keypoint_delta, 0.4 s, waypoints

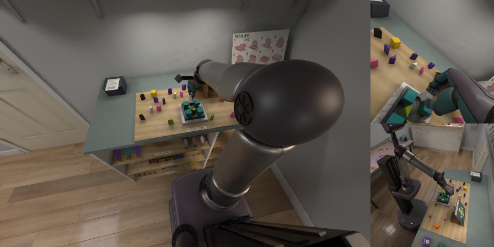R 37 468 531, -1 100 0, -22 -1 98, 11, tips 15 31 125, 23 58 126, 6 57 126, -10 41 61, -22 40 55. Base. Head -12 54. Camera 1418, 0 81 58, 100 0 0

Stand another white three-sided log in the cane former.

R502537503495499506499500484t500505499i499497499m500497499r500500500l501499501 B500500500
